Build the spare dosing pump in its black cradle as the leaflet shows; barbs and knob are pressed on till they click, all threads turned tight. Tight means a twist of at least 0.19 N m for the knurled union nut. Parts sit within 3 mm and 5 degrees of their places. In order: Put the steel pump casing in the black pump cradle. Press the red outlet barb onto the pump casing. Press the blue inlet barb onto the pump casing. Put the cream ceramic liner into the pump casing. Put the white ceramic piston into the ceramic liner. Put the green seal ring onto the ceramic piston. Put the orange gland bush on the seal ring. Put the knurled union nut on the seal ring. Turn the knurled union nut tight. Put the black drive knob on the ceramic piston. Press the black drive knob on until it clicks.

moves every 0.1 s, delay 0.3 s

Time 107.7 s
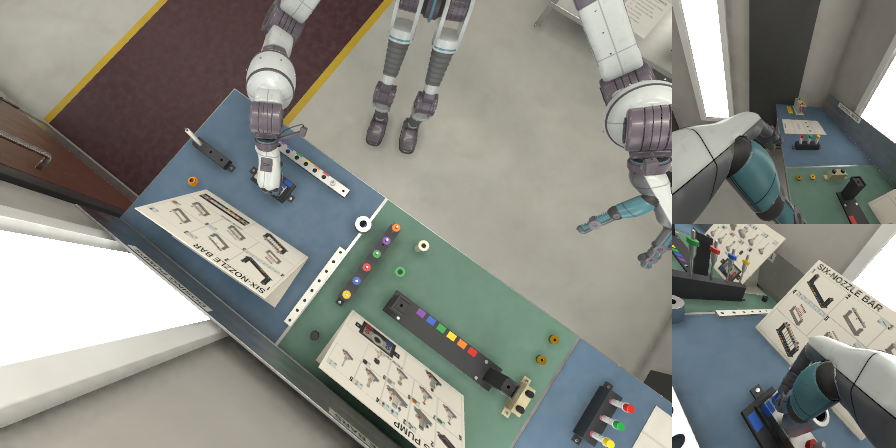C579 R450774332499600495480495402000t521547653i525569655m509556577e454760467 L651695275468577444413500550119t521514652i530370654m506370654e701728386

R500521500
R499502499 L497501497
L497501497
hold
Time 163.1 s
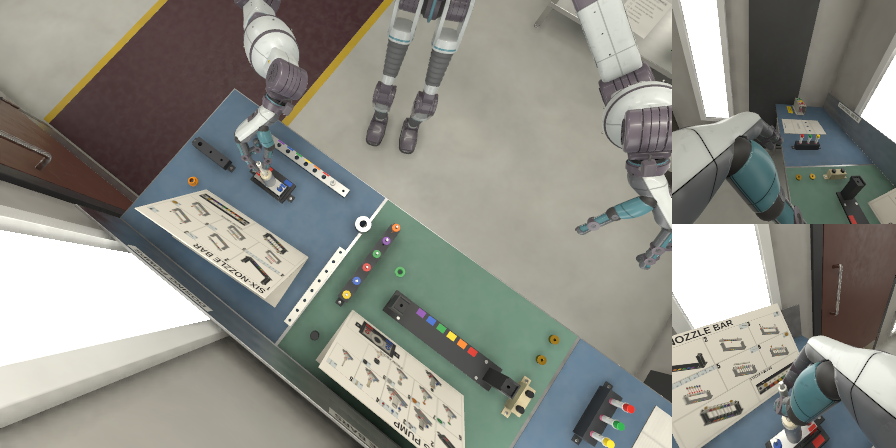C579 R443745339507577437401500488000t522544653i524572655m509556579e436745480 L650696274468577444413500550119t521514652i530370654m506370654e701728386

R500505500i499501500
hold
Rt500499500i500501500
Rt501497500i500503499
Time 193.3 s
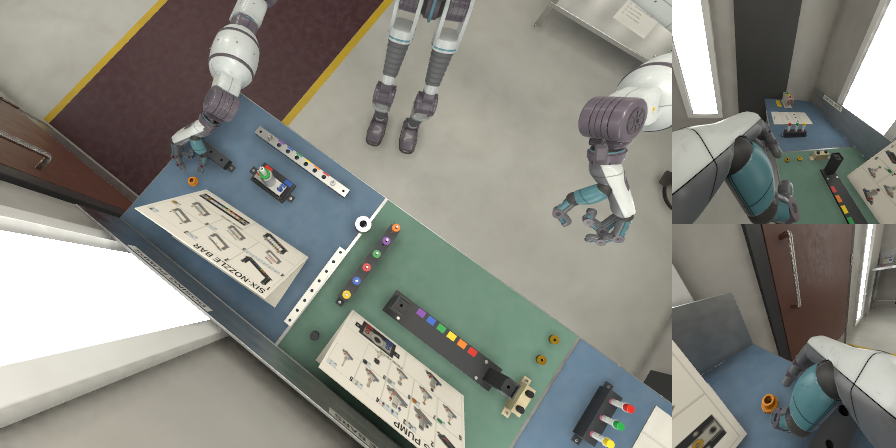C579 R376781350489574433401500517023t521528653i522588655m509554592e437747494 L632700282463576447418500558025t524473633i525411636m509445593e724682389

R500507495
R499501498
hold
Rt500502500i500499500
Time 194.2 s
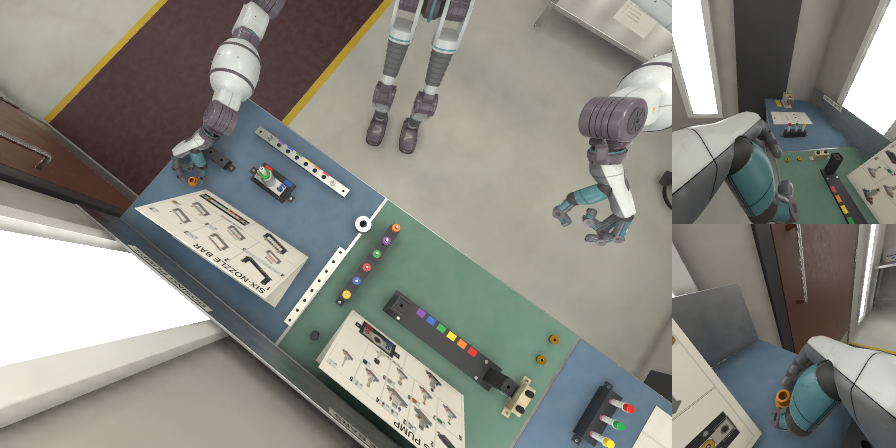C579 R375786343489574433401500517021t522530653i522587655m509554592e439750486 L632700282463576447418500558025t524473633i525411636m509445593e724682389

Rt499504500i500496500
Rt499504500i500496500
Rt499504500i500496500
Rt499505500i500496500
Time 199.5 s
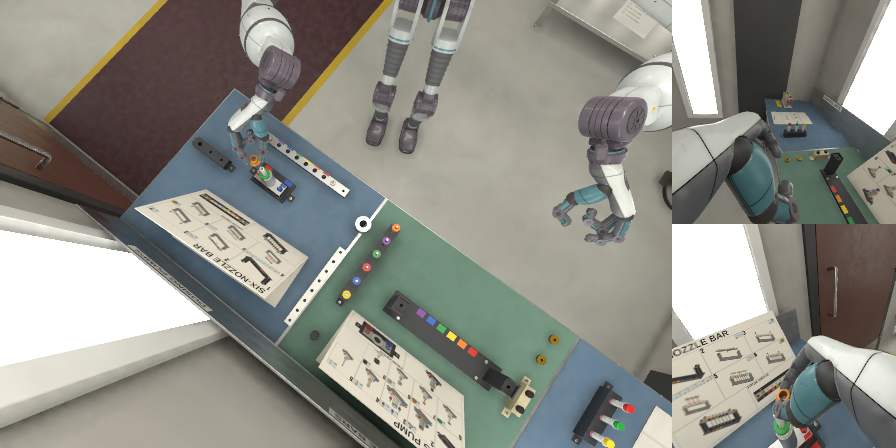C579 R440739343508574433401500488007t522539654i524578655m509556579e435744486 L632700282463576447418500558025t524473633i525411636m509445593e724682389

R500512500e503503504
R500512500
R500509499
R500506500
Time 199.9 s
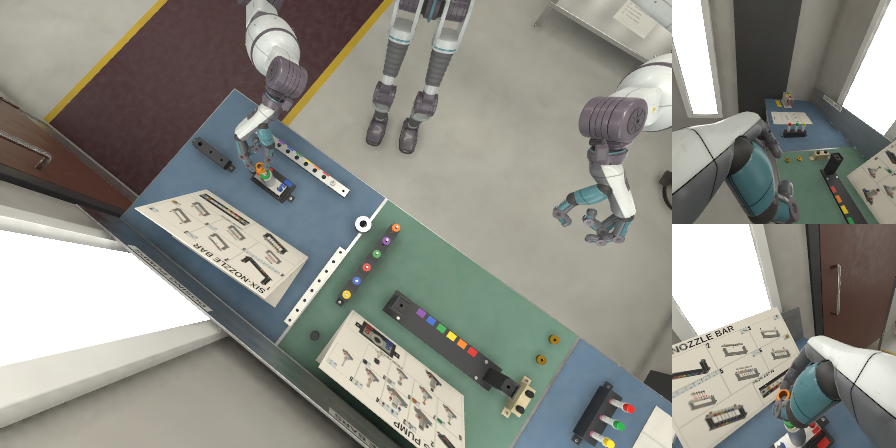C579 R443743340507573432401499488007t522539654i524578655m509556579e437747482 L632700282463576447418500558025t524473633i525411636m509445593e724682389

hold
R500500500
hold
R500501500
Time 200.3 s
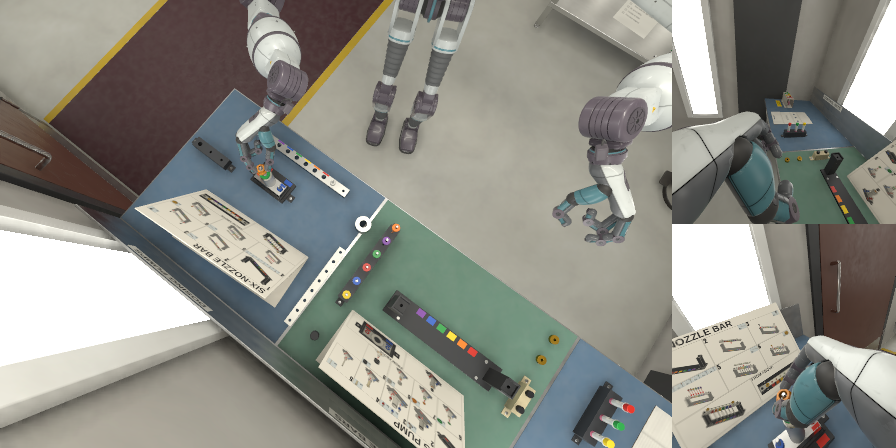C579 R443747340508573432401499488007t522539654i524578655m509556579e438748484 L632700282463576447418500558025t524473633i525411636m509445593e724682389

R500506500
R500512500
R500516500
R500516500t501505499i501495499
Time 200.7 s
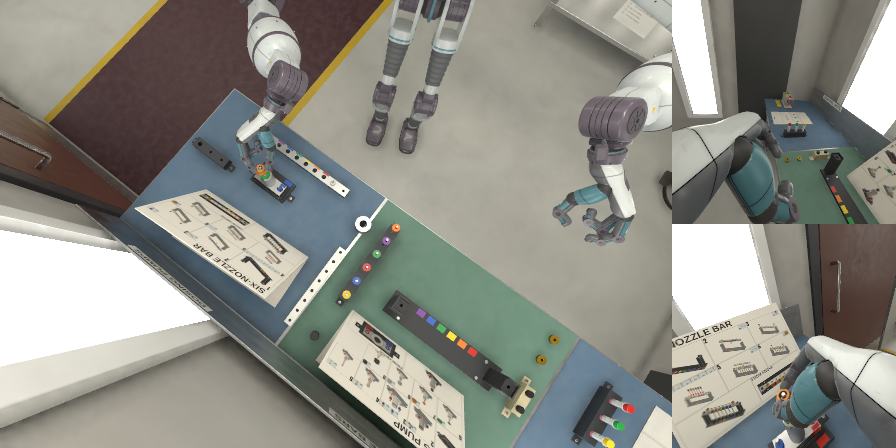C579 R443747340507573432401499488007t522539654i524578655m509556579e438748484 L632700282463576447418500558025t524473633i525411636m509445593e724682389

R500514500t500502500i500498500e502502504
R500510500t500499500i500501500
R500504499
Rt500499500i500501500
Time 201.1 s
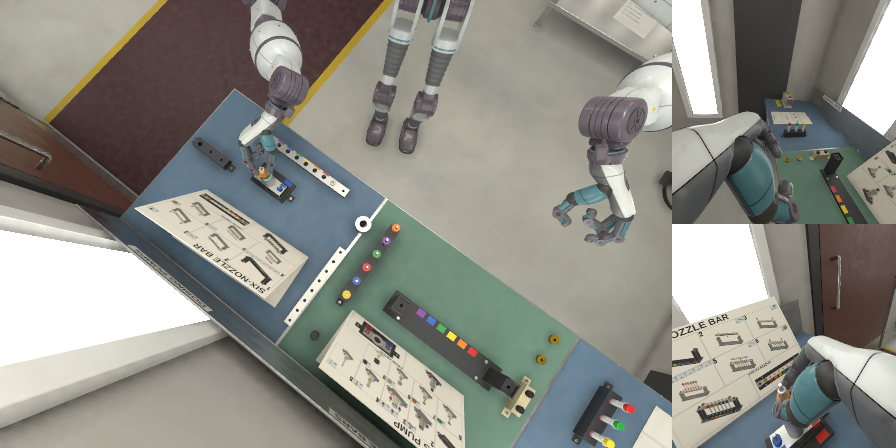C579 R443753340508573432401499488008t522539654i524578655m509556579e440750486 L632700282463576447418500558025t524473633i525411636m509445593e724682389

Rt500499500i500501500
R500501500t500497500i499503500
Rt500492499i499506499m500499504
Rt500489499i499509499m500499507
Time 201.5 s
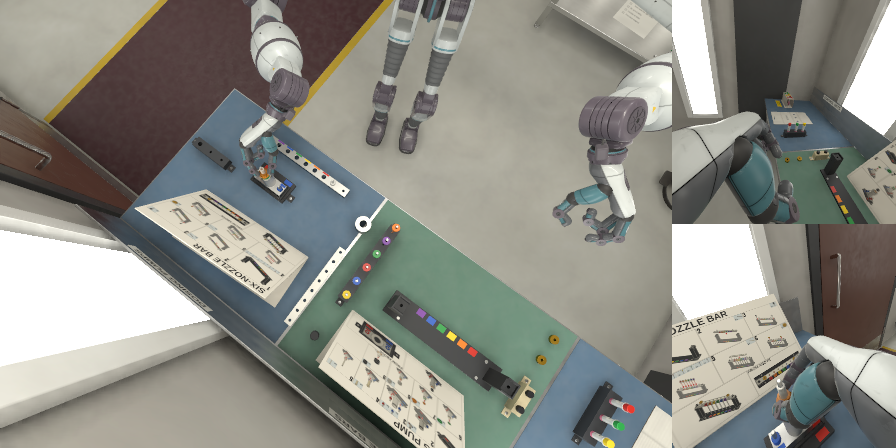C579 R443755340508573432401499488010t522538654i524580655m509556579e440751487 L632700282463576447418500558025t524473633i525411636m509445593e724682389

Rt499492500i499507500m500500507
Rt499496500i499503500m499500507
Rm499499506
R499497503t500501500m500499505
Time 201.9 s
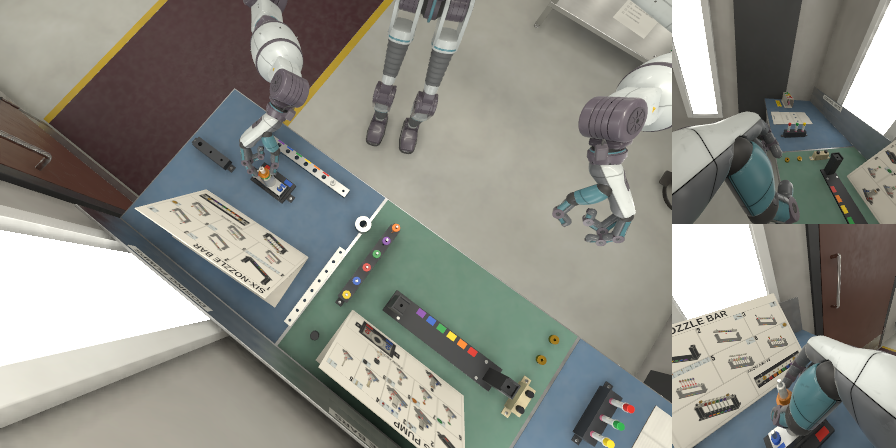C579 R443755340508573432401499488021t522529653i522587654m509555584e440751487 L632700282463576447418500558025t524473633i525411636m509445593e724682389

R499493509
R498488516m500500502
R498484523
R497480525e488485520
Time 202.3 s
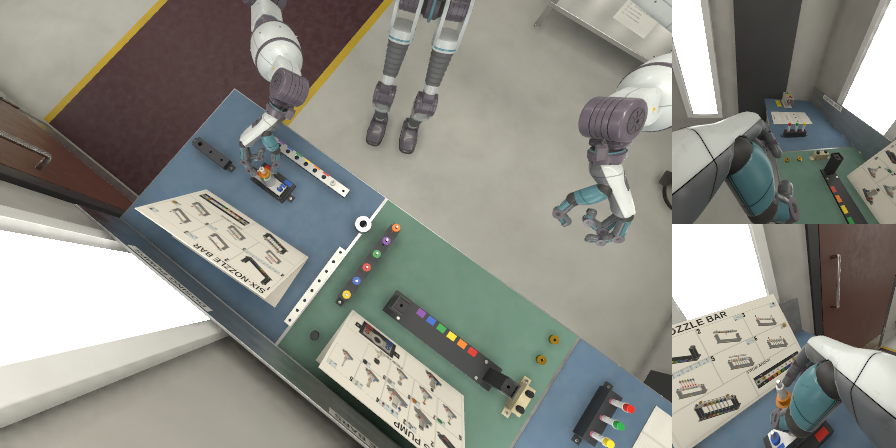C579 R442754340507573432401499488023t521527653i522588655m509554591e440750487 L632700282463576447418500558025t524473633i525411636m509445593e724682389

R497479524e487483519
R498481520e489485515
R499487515
R498492508
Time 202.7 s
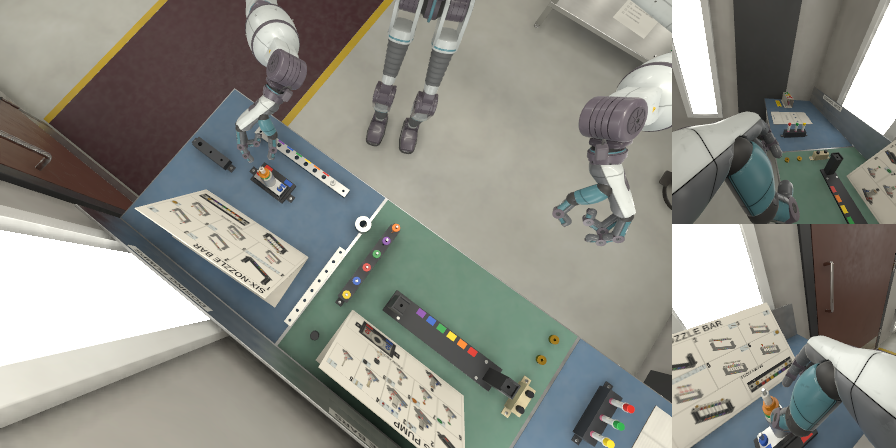C579 R441747350507573432401499488023t521528653i522588655m508554593e436746494 L632700282462576447418500558025t524473633i525411636m509445593e724682389

R499496503
hold
R500500500
hold
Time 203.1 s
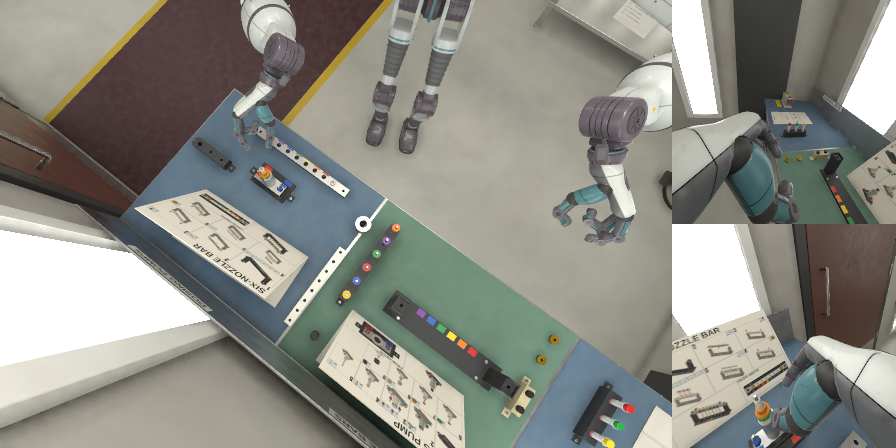C579 R441742355508573432401499488023t521528653i522588655m508554593e433741500 L632700282462576447418500558025t524473633i525411636m509445593e724682389

Rt500499500i500502501m500500501
Rt500490502i501511502m499501511
Rt500475502i506526502m498518542
Rt500467500i510534499m499545557
Rt500469497i506526498m501571546
Rt500481496i506516497m502552520
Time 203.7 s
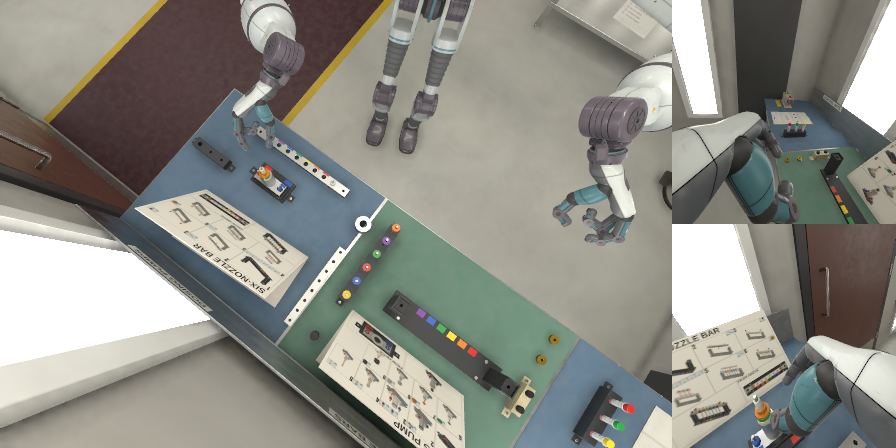C579 R441742356508573432401499488032t521522655i523596656m508554600e433741500 L632700282463576447418500558025t524473633i525411636m509445593e724682389

Rm502531502
Rm501513499
hold
hold
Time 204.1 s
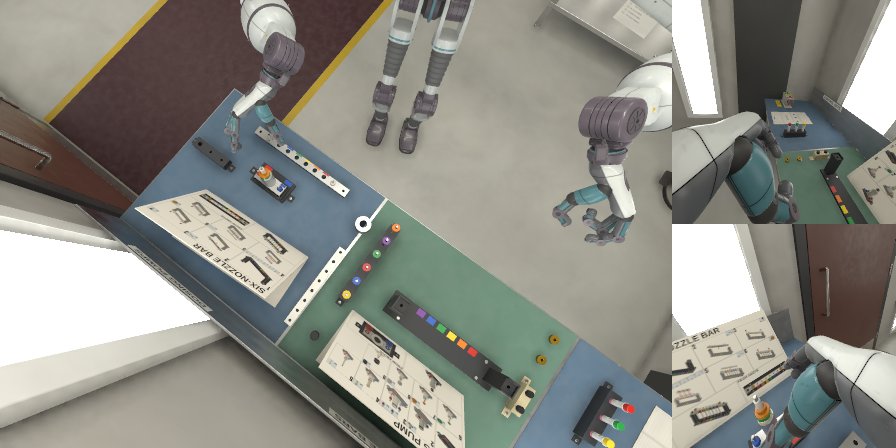C579 R441742356508573432401499488115t521488652i532628654m508620655e433741500 L632700282463576447418500558025t524473633i525411636m509445593e724682389

hold
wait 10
R507497495502498500500t500508501i500494501m500497500
R515494489504494501500t500511501i500491501m500494500
R523491483506490501500t500513501i500489501m500491500
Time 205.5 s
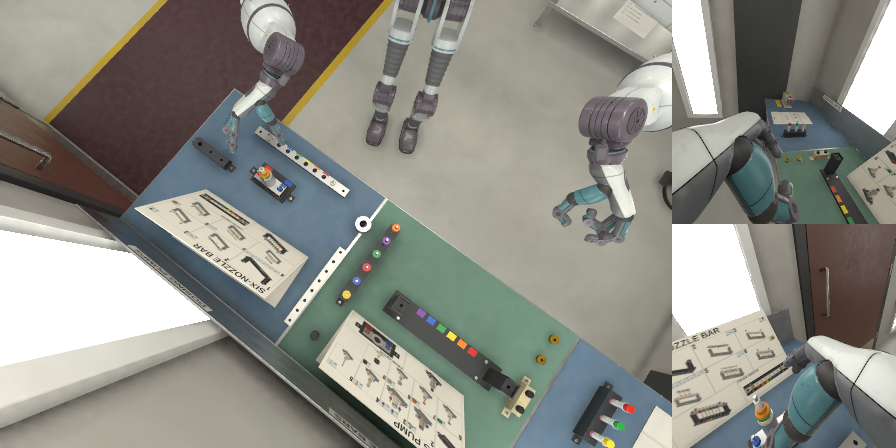C579 R441742356508573432401499488119t521486652i533630654m509630654e433741500 L632700282463576447418500558025t524473633i525411636m509445593e724682389

R530489479507488502500t500511500i500490500m500489500e494493467
R536487475508486502500t500511500i501490500m500489500
R538487473509485503500t500511500i501490500m500489500
R540489473509484503500t500511500i500489500m500489500
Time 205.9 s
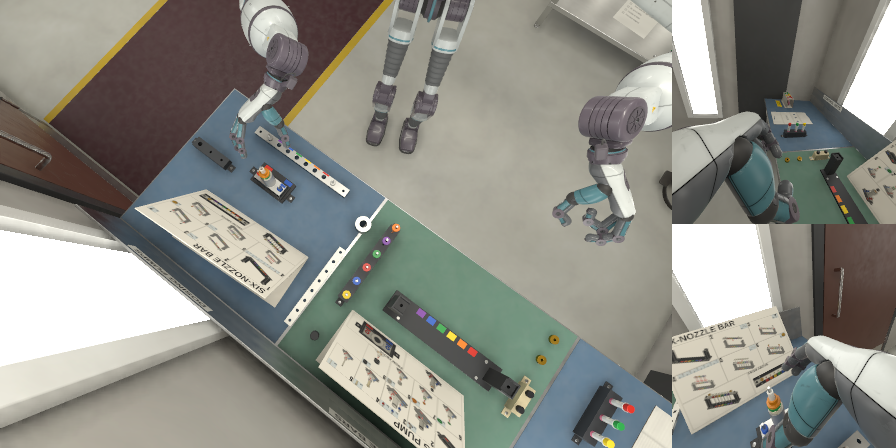C579 R448739351513578438402499478101t521499653i533619655m509622654e432741493 L632700282463576447418500558025t524473633i525411636m509445593e724682389

R540490472509484504500t500507500i500489500m500489500
R540493472508484504500t500504500i500491500m500489500e507495452
R541495472508484504500t500503500i500496500m500495500e509494454
R541499473508484505500t500503500i500497500m500495500e512495455
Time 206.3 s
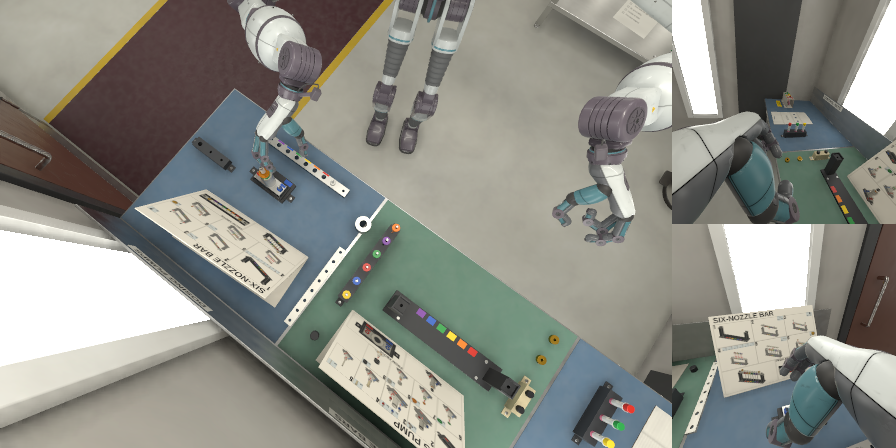C579 R465734340521586453410498457074t521512653i534605655m509608654e432739473 L632700282463576447418500558025t524473633i525411636m509445593e724682389

R540502473507484506500t500499500i500499500m500499500
R538509474507484506500t500503500i500497500m500497500
R536513475506484506500t500501500i500499500m500499500
R534519478506484507500t500503500i500499500m500499500
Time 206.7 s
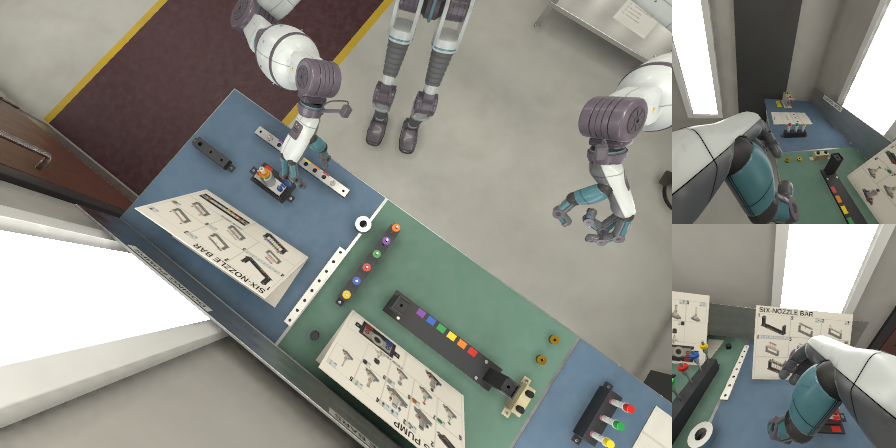C579 R483733329523592469423498437063t521516653i534599655m509600654e437737452 L632700282463576447418500558025t524473633i525411636m509445593e724682389

R532524480505485507500t500501500i500501500
R530529480504485507500e513500480
R529533481504484508500
R527536482504484508500
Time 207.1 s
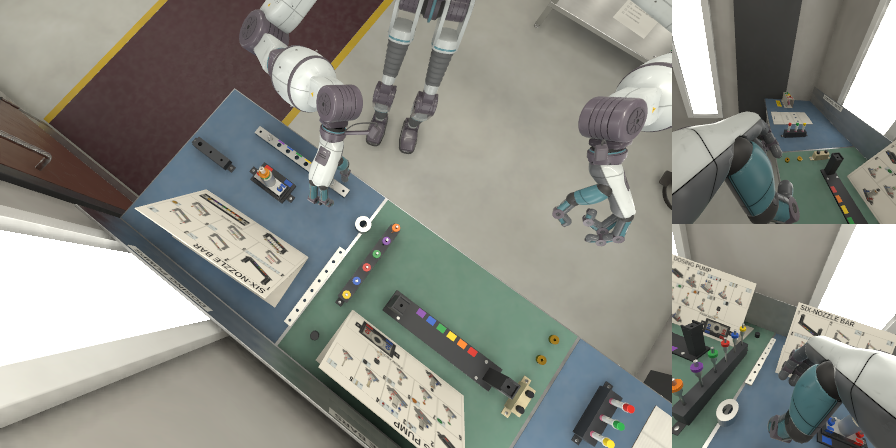C579 R499740319518597484440498420060t522517653i534597655m509598654e444736437 L632700282463576447418500558025t524473633i525411636m509445593e724682389

R526538483504485507500
R524536485504486507500
R521531487503488506500
R515523490502491505500
